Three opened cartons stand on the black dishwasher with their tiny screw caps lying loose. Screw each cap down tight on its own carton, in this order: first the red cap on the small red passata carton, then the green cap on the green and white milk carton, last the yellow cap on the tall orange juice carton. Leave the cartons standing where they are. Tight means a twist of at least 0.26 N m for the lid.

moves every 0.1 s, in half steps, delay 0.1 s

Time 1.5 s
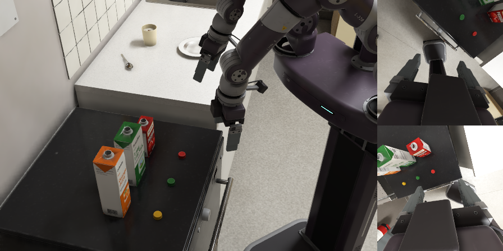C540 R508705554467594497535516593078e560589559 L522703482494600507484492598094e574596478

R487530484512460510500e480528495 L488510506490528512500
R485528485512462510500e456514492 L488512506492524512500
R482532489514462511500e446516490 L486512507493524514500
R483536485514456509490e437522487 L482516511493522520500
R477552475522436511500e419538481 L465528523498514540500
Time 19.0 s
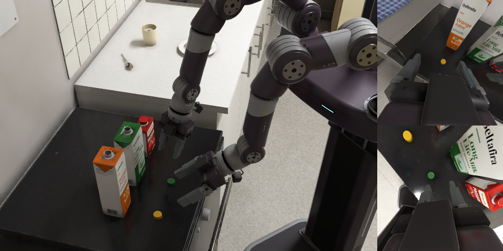C540 R482748512475596487418486555045e522628532 L491737466418557492491500600093e555637472

hold
R504498500500500500500
R504502496504490500503
R503520484516454493500e487524484
R503540472525420487500
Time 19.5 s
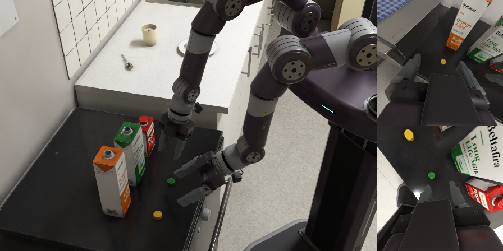C540 R482750510478597489411485542048e522630531 L491737466418557492491500600093e555637472

R503550468527404483500
R505550474525402481500 L500498498
R505546484519412483500
R506542490512430488500
R504538496506460494500
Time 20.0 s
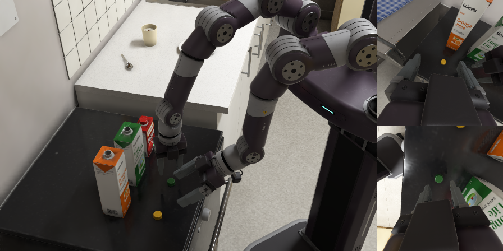C540 R483763504499600500408499462048e517646524 L490737465418557492491500600093e555637472

R502532498
R502518500
hold
R502498500
R502498500
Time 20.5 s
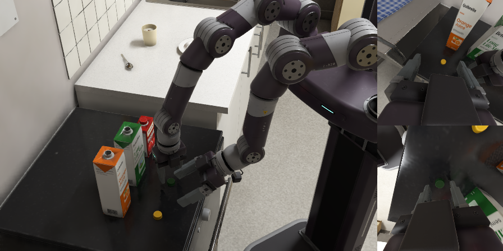C540 R483768504500600500410500457048e516651524 L490737466418557492491500600093e555637472

R502500500500500500496
R502508500
R502516500500500500496
R502520500
R502520500
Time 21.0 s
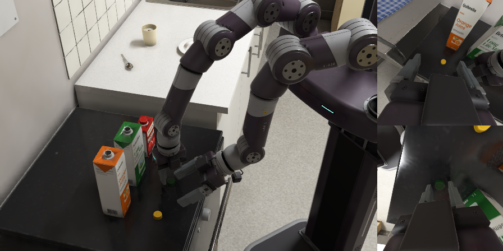C540 R483771504500600500410500457040e516655523 L490737466418557492491500600093e555637472

R502514500
R504510502
hold
R502500500500500500497
R502498500
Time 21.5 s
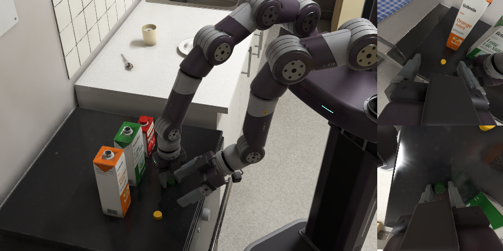C540 R483774504500600500410500457036e516657523 L490737466418557492491500600093e555637472

R502498500500500500480
hold
hold
hold
hold
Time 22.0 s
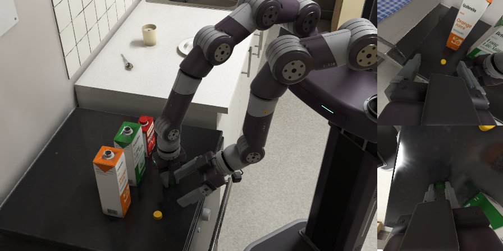C540 R483774504500600500410500457026e516657523 L490737466418557492491500600093e555637472

L502496500
R502486500e500490500 L502486500e496488500
R502470500e500472500 L502470500e496472502
R502458500e500462500 L504458500e496462500
R504458502e500462500 L506460500e498462500
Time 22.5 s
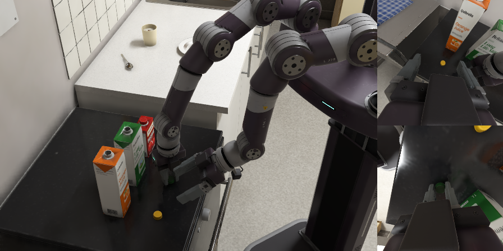C540 R483769504500600500410501457026e516652523 L490732466418557492491500600093e555632472

R502464500e500468500 L504466500e498470500
R502482500 L502482500
R502494500
hold
hold
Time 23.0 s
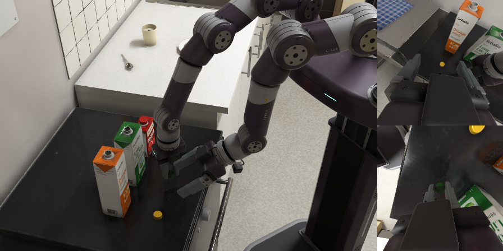C540 R483765504500600500410500457026e516648523 L490728465418557492491500600093e555628471

hold
R498476502498498502500
R494456502498496504500
R492446502494488510500
R490446500491478518500
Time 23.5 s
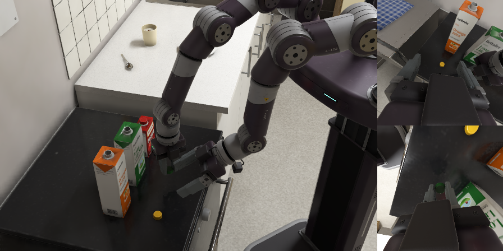C540 R481758504496600498412496453026e516640524 L490728465418557492491500600093e555627471

R490446500489474522500
R490446498491474524500
R490446498493474526500
R488442498493472526500 L500500504
R488440500495472524500 L493506522500504500500
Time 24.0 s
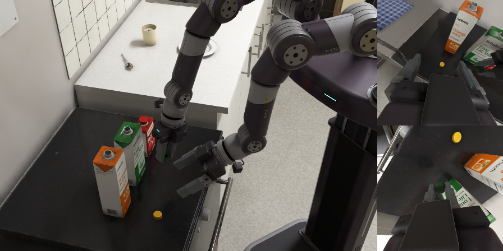C540 R478745504477597487428474436026e519628527 L490728466418557492491500600093e555627471

R488436502499470522500 L482514547500510500500
R484430505505468518500 L469522571500518502500
R480428507510468512500 L462528590500522504500
R471428513516468507500e505454516 L458530600502524504500
R461432518518468503500e497460518 L456530602502526506500
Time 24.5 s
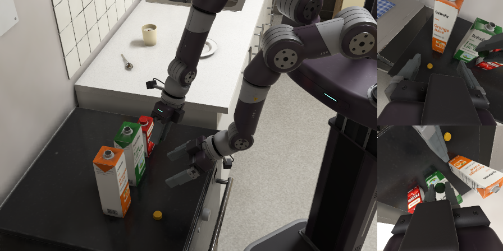C540 R472725506466592483457468416026e524611533 L481734485417556505506499600093e552637481

R449444522520468497500e487480519 L454530602500526508500e493534522
R439458524520470493500 L454528596500524508500
R439474526518472493500 L453524582500520508500
R445486522514478493500 L453514564502514506500
R461496518510484496500 L462506540502508504500
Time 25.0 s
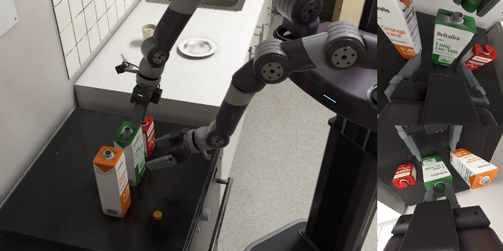C540 R457716512475596489480484403026e518610537 L468742508416551521524500597093e550652490

R474498511508488498500 L471500521500504502500
R490498504 L486496507
R500496500
R504496500500500502500
hold
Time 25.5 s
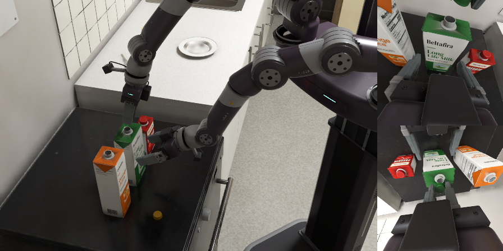C540 R453716513476597491485487402026e516613537 L464742510416550522526500597093e550655491

L502498500
L500498500
R502500498 L494498502
L486496507
R502500498 L478496509
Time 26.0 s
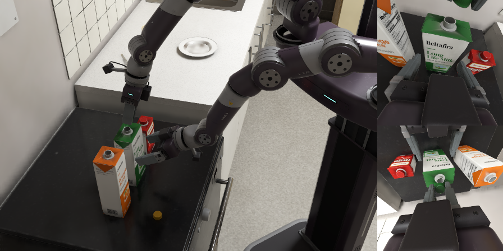C540 R453716513476597491485487402026e516613537 L462742511417550522526500597093e550656491

L472498509
R502500498 L472498509
L476496507
R504498496 L484496505
R504498496 L492498502
